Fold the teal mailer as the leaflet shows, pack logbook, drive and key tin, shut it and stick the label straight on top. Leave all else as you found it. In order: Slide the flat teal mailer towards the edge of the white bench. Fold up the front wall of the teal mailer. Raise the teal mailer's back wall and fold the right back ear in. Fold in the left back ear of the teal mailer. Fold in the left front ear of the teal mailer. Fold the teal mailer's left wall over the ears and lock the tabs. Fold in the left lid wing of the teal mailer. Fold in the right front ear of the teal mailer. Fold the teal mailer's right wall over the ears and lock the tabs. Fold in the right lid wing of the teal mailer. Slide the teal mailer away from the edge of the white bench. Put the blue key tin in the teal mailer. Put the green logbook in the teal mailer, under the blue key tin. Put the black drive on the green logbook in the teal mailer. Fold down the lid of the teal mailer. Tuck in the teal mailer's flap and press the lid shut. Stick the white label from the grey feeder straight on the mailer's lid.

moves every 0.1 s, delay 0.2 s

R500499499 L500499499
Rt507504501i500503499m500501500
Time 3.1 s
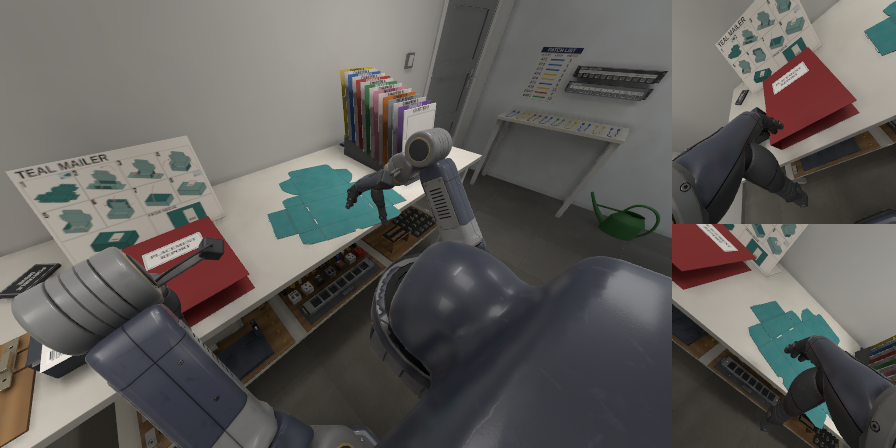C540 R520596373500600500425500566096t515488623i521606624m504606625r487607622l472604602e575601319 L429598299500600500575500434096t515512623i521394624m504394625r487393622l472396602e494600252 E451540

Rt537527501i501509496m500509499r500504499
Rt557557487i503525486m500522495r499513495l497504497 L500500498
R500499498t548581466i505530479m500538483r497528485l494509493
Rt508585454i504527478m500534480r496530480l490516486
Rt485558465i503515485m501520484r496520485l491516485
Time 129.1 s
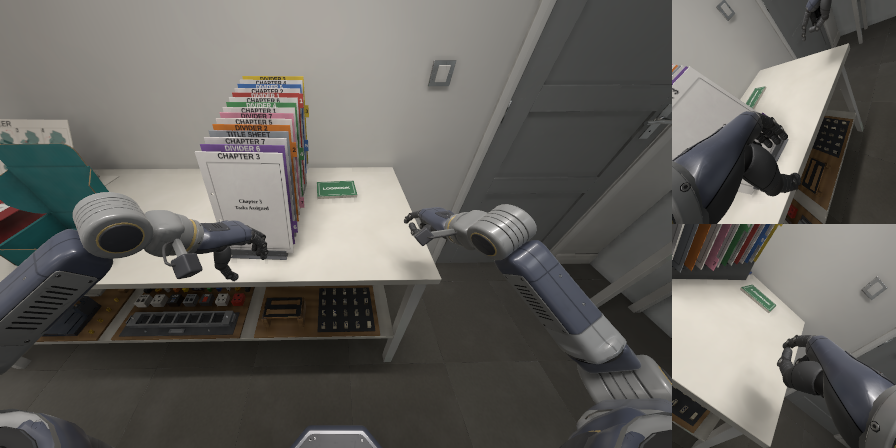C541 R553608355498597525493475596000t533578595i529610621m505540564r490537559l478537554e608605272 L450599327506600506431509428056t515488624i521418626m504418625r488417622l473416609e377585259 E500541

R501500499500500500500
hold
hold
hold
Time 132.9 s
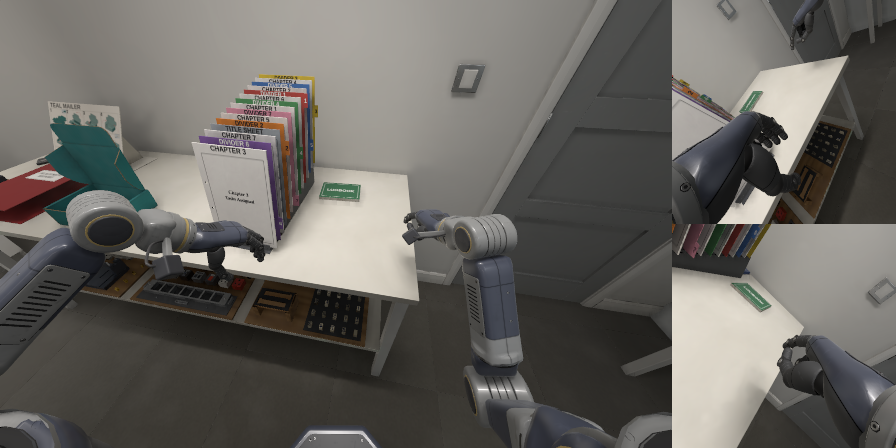C541 R554609356499597526495474597000t533578595i529610621m505540564r490537559l478537554e576628277 L450600328507600506429509430056t515488624i521418626m504418625r488417622l473416609e380585258 E500541

B509430547
R500500500 B509431547
B508432546
B508435544
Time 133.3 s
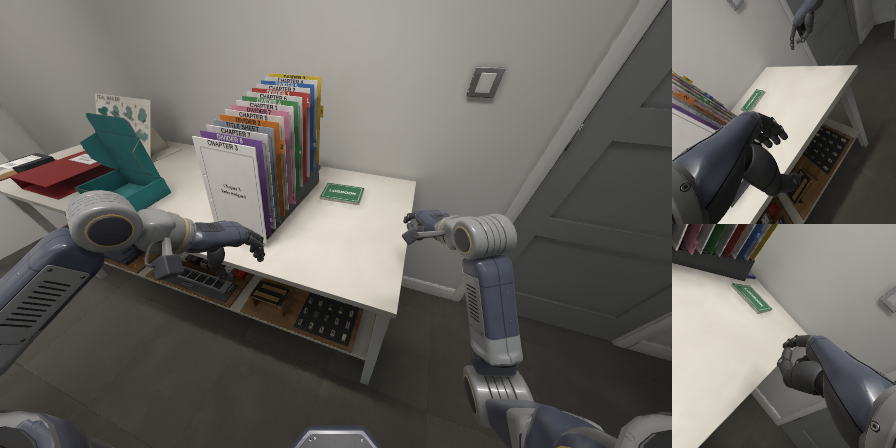C541 R553609356499597526495474597000t533578595i529610621m505540564r490537559l478537554e576628277 L450600327507600506429509430056t515488624i521418626m504418625r488417622l473416609e380585257 E500541

B508438542
B507442540
B506446537
B505451533
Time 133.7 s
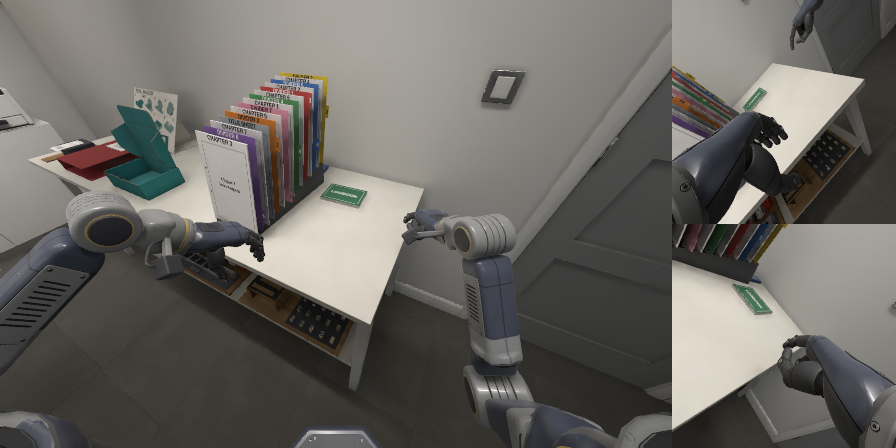C541 R553609356499597526495474597000t533578595i529610621m505540564r490537559l478537554e575628277 L449599327506600506429509430056t515488624i521418626m504418625r488417622l473416609e379585258 E500541

B505457529
B504464525
B503471520
B502478515
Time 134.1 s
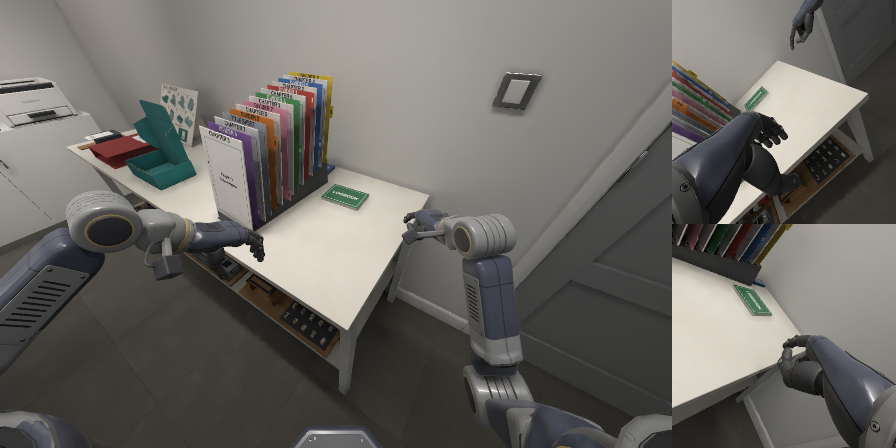C541 R553609356499597526495474597000t533578595i529610621m505540564r490537559l478537554e573628276 L449599327506600506429509430056t515488624i521418626m504418625r488417622l473416609e378585258 E500541

B501485510
B500493505
B501496503
B504492507
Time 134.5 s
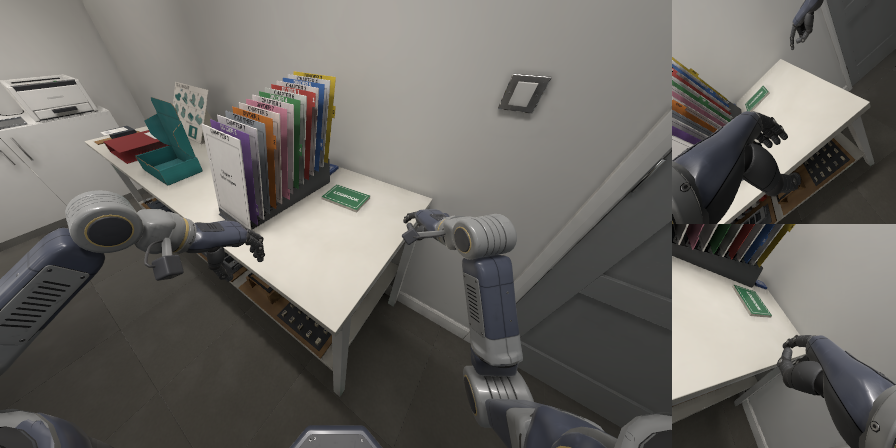C541 R553609356499597526495474597000t533578595i529610621m505540564r490537559l478537554e572628275 L449599327506600506429508430056t515488624i521418626m504418625r488417622l473416609e376585259 E500541

B508484514
B512475521
B516468527
B520461533
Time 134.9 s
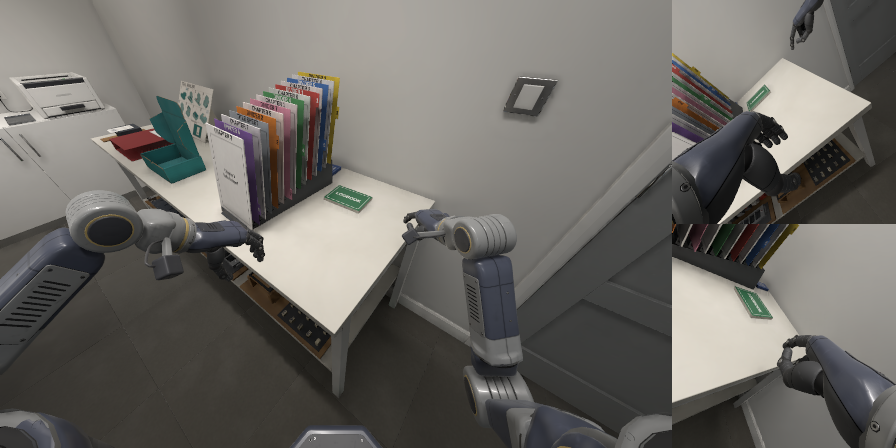C541 R554609356499597526495474597000t533578595i529610621m505540564r490537559l478537554e575628277 L450600328507600506429509430056t515488624i521418626m504418625r488417622l473416609e380585259 E500541

B523456538
B525451543
B528447547
B530444550
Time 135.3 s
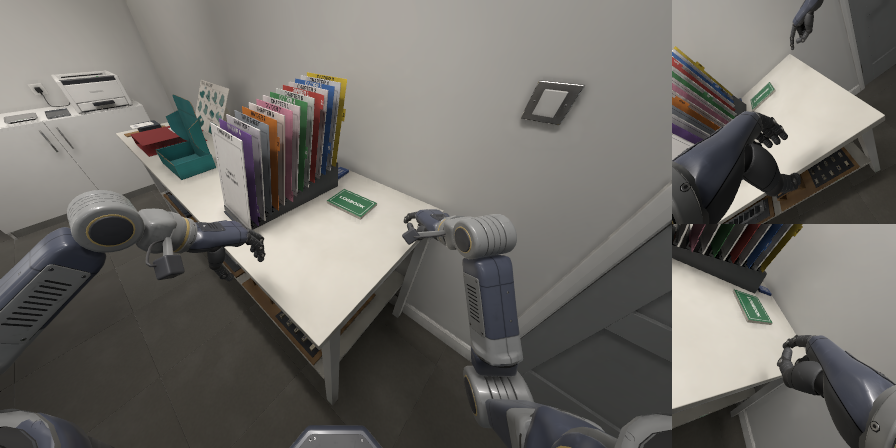C541 R554609356499597526495474597000t533578595i529610621m505540564r490537559l478537554e575628278 L450600328506600506429509430056t515488624i521418626m504418625r488417622l473416609e379585259 E500541

B531442552
B532440553
B533439554
B532440553
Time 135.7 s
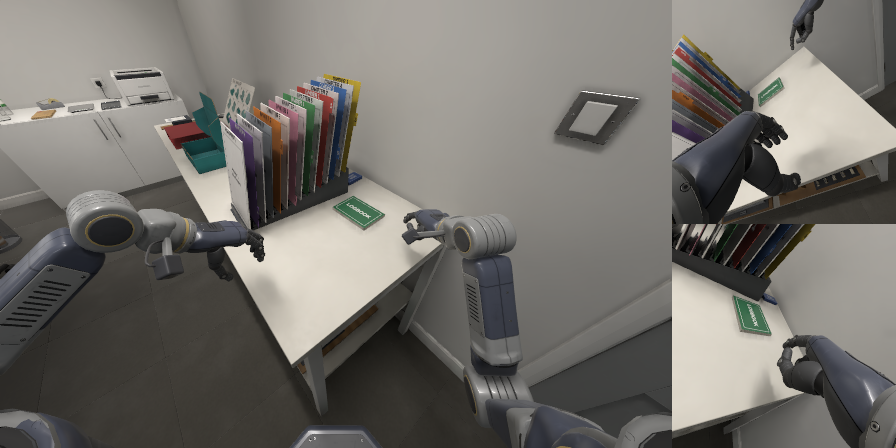C541 R553609356499597526495474597000t533578595i529610621m505540564r490537559l478537554e575628279 L449600328506600506429509430056t515488624i521418626m504418625r488417622l473416609e380585259 E500541

B531441552
B530443550
B528447547
B525452543
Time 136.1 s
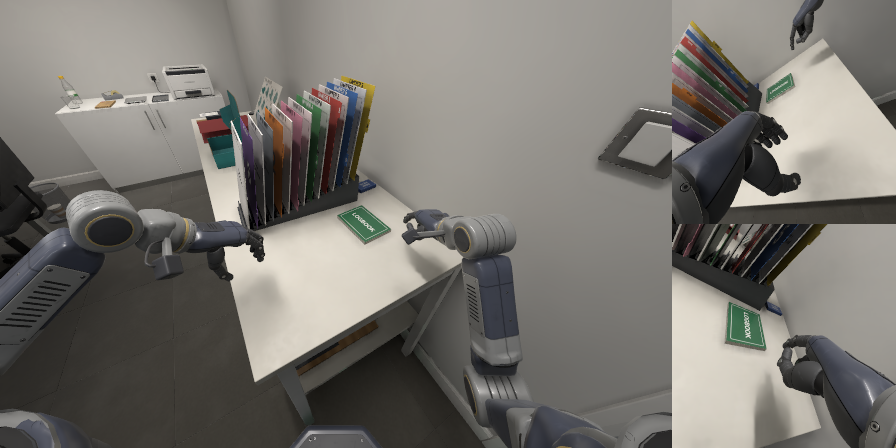C541 R553609356499597526495474597000t533578595i529610621m505540564r490537559l478537554e575628279 L449600327506600506429509430056t515488624i521418626m504418625r488417622l473416609e379585258 E500541

B523456538
B520462533
B516468528
B512475522
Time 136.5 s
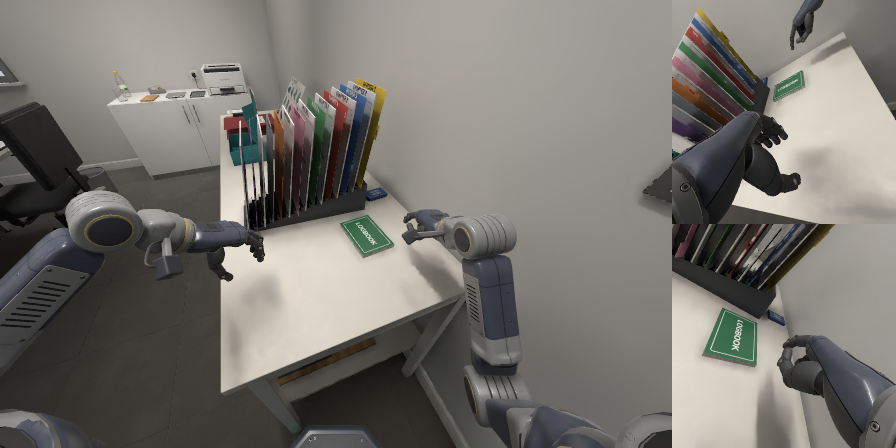C541 R553609356499597526495474597000t533578595i529610621m505540564r490537559l478537554e574628277 L449599327506600506429509430056t515488624i521418626m504418625r488417622l473416609e378585259 E500541

B508483515
B504491508
hold
hold
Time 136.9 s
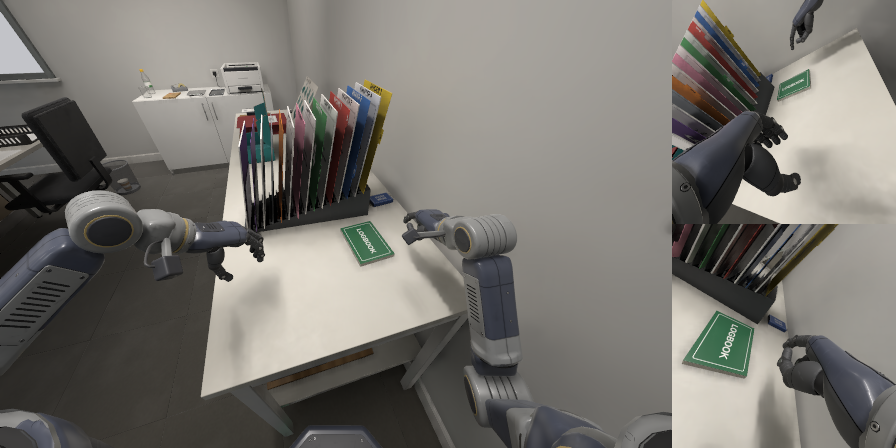C541 R553609356499597525495474597000t533578595i529610621m505540564r490537559l478537554e572628275 L449599327506600506429508430056t515488624i521418626m504418625r488417622l473416609e376585259 E500541

hold
hold
hold
hold
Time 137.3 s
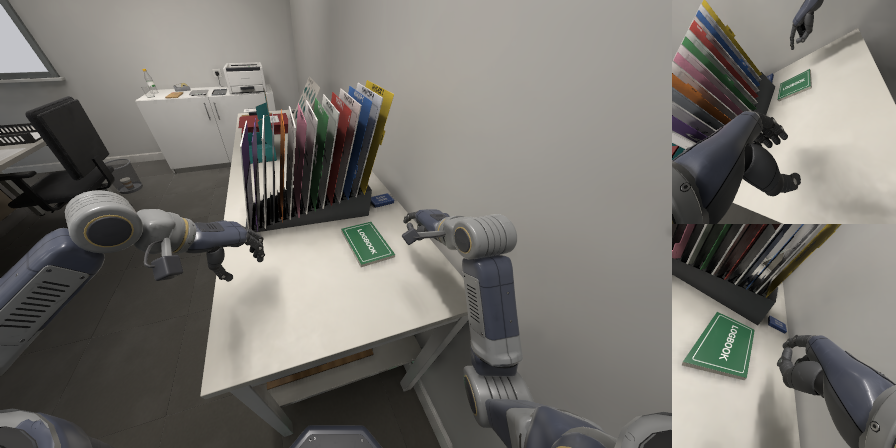C541 R553609356499597526495474597000t533578595i529610621m505540564r490537559l478537554e573628276 L450600327507600506429509430056t515488624i521418626m504418625r488417622l473416609e377585259 E500541

hold
hold
R499503522
R498507546499501500500
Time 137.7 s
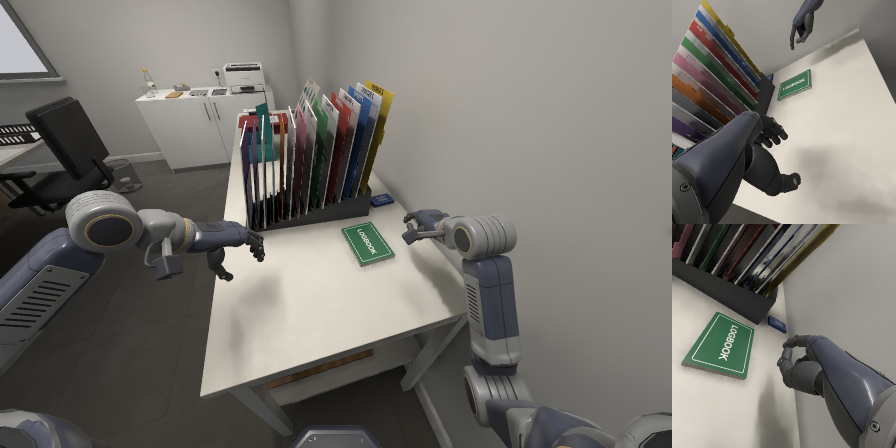C541 R553609356499597526495474597000t533578595i529610621m505540564r490537559l478537554e573628275 L450600327506600506429509430056t515488624i521418626m504418625r488417622l473416609e377585259 E500541

R497509555
R497508555499501500500
R497508555
R497508554500501500500
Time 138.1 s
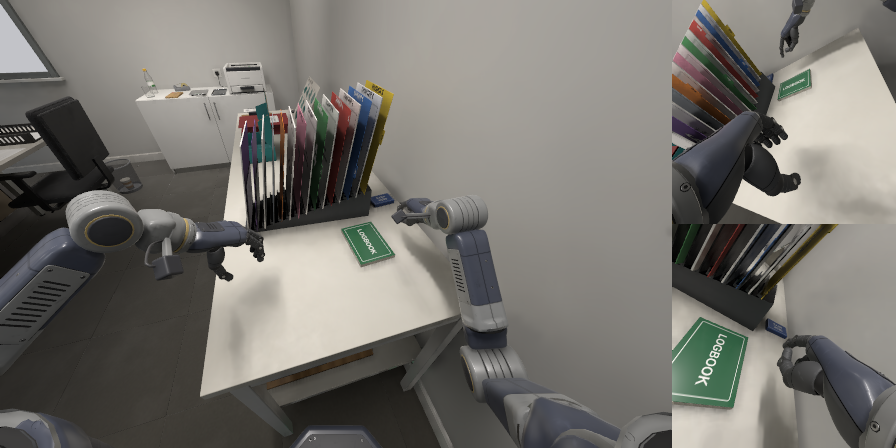C541 R552613378500597523496477597000t533578595i529610621m505540564r490537559l478537554e572621286 L450600327506600506429509430056t515488624i521418626m504418625r488417622l473416609e377585259 E500541

R497509554500502500500
R497511554
R497516552
R497521548
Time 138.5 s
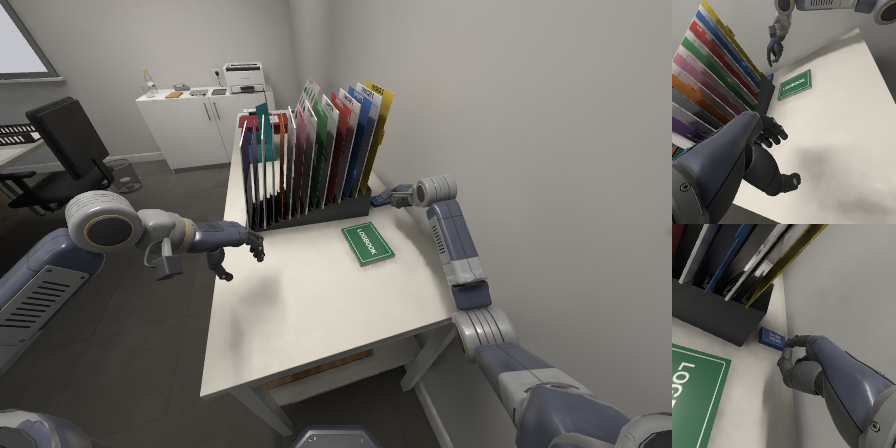C541 R551617402500598521498479598000t533578595i529610621m505540564r490537559l478537554e569610299 L450600327506600506429509430056t515488624i521418626m504418625r488417622l473416609e377585259 E500541

R498525533
R499526517
R500523506
R501517500
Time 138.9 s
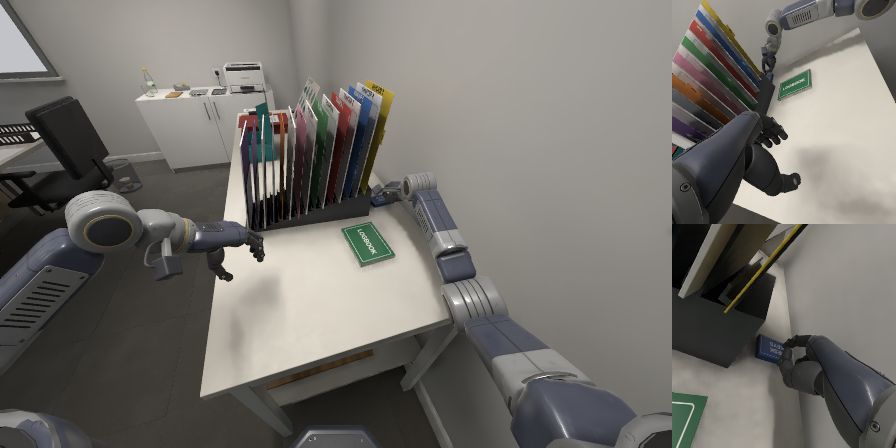C541 R550628417500598522498478598000t533578595i529610621m505540564r490537559l478537554e564602305 L450600327506600506429509430056t515488624i521418626m504418625r488417622l473416609e377585259 E500541

R501509499
hold
hold
R501502491
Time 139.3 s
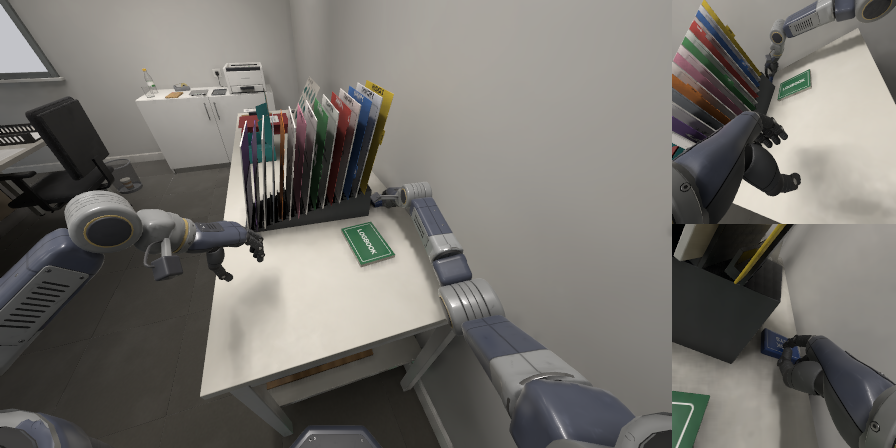C541 R550632418500597523498477597000t533578595i529611621m505540564r490537559l478537554e564603305 L450599327506600506429509430056t515488624i521418626m504418625r488417622l473416609e377585259 E500541

R502502483e509513490
R502501479i500497501
R502501478
R502501476
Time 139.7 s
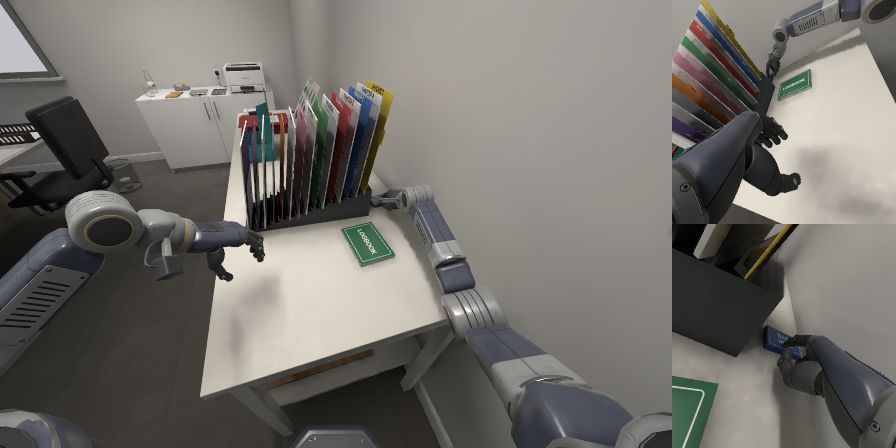C541 R550632413500597524498476597000t533578595i529612620m505540564r490537559l478537554e566608301 L450600327507600506429509430056t515488624i521418626m504418625r488417622l473416609e377585259 E500541

R503500474
R503499474
R503499473i500501500
R502499473
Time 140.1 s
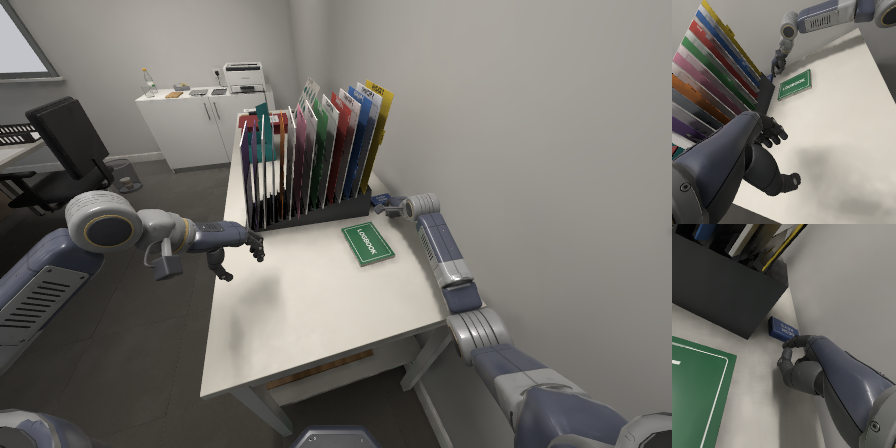C541 R551633402500597523498477597000t533578595i529609622m505540564r490537559l478537554e569616293 L450600327507600506429509430056t515488624i521418626m504418625r488417622l473416609e377585259 E500541

R502500473
R502500474
R503498476
R501489484
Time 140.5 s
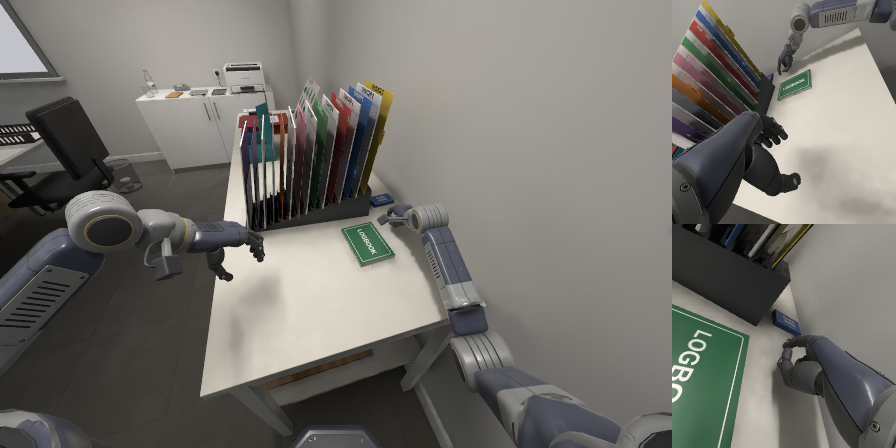C541 R552633390500597523498477597000t533578595i529610622m505540564r490537559l478537554e569623285 L450600327507600506429509430056t515488624i521418626m504418625r488417622l473416609e377585259 E500541

R501480494
R501472501
R500468502
R500463503
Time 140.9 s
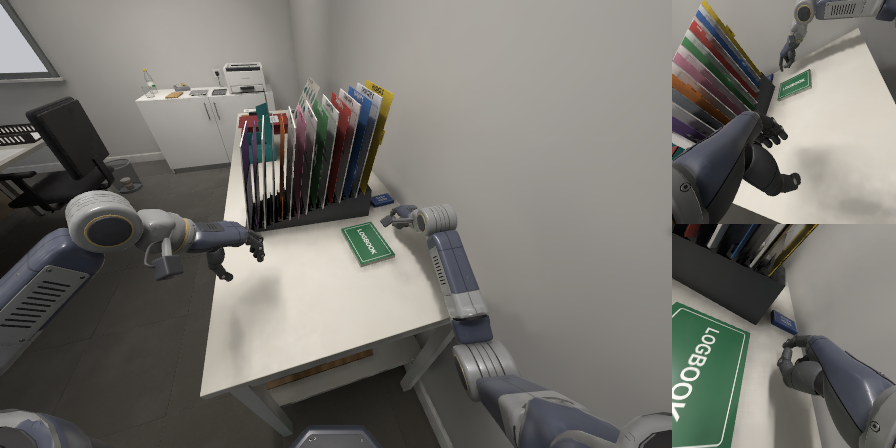C541 R552625387500597523498477597000t533578595i529610622m505540564r490537559l478537554e570622286 L449600327506600506429509430056t515488624i521418626m504418625r488417622l473416609e377585259 E500541

R500464503
R500477501
R500492500
hold
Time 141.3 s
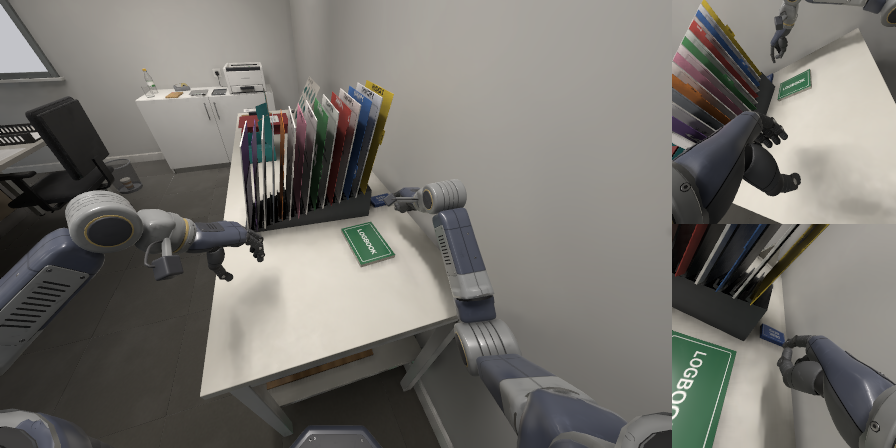C541 R552612388500597523498477597000t533578595i529610622m505540564r490537559l478537554e571616293 L450600327506600506429509430056t515488624i521418626m504418625r488417622l473416609e377585259 E500541

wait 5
R501499499
hold
hold
Rt500498502
R501500499t499484516i497499501m500498511r500498504l500500501
Rt494458529i495497502m500510540r499499529l502496513e504499500
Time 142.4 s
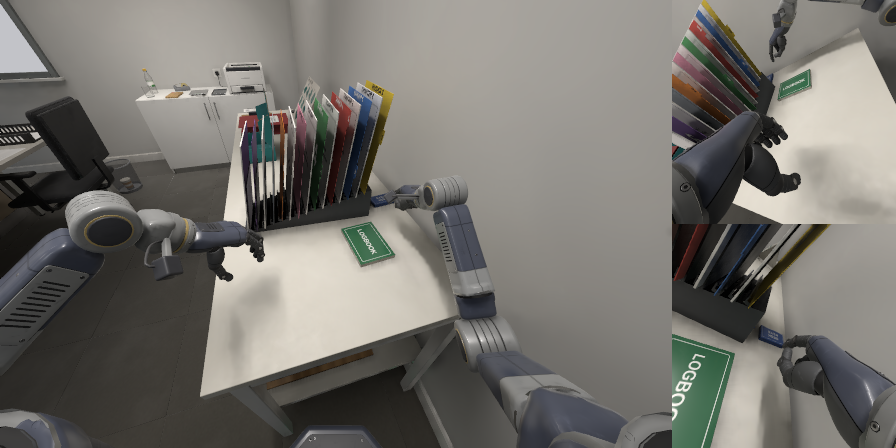C541 R552612388500597523498477597000t533578595i529610622m505540564r490537559l478537554e571616293 L450600327506600506429509430056t515488624i521418626m504418625r488417622l473416609e377585259 E500541

Rt489433527i494496502m499542556r498528558l500507541
Rt487434513i495497502m499565544r497565555l495541552
Rt488452500m499554519r498562529l493566532
Rt492474496m499526503r499536504l496552507
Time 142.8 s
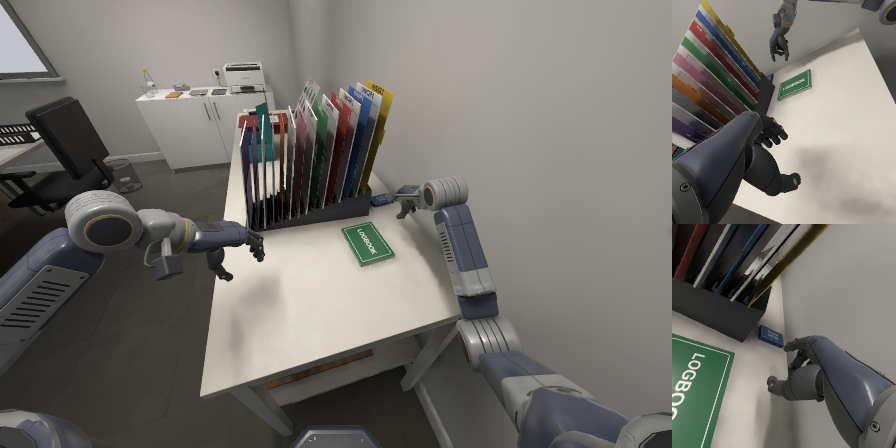C541 R552612388500597523498477597064t523514627i522607624m505578623r488564619l478546599e572615293 L449599327506600506429509430056t515488624i521418626m504418625r488417622l473416609e377585259 E500541

Rm500509499r500516498l498525495
Rr500509499l500509496
Rl499507496
Rm500501500 B502497505
